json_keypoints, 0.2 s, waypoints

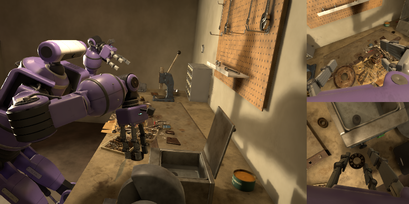R 549 -270 973, 23 -20 -95, -59 -81 3, 50. L 378 398 1203, 83 -21 -51, -24 -97 1, 128. Camera 618 -1001 1370, -3 96 -27, 100 5 6
{"right": {"points": [520.6, -245.5, 1087.5, 569.2, -241.7, 972.4, 528.0, -298.1, 974.3]}, "left": {"points": [278.1, 423.5, 1264.2, 360.5, 326.3, 1203.9, 395.8, 470.0, 1202.0]}}

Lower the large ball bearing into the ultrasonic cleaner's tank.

{"right": {"points": [533.5, -271.3, 1130.3, 579.0, -265.5, 1015.3, 549.2, -318.8, 1017.1]}, "left": {"points": [278.0, 423.3, 1264.2, 360.4, 326.1, 1204.0, 395.7, 469.8, 1202.1]}}
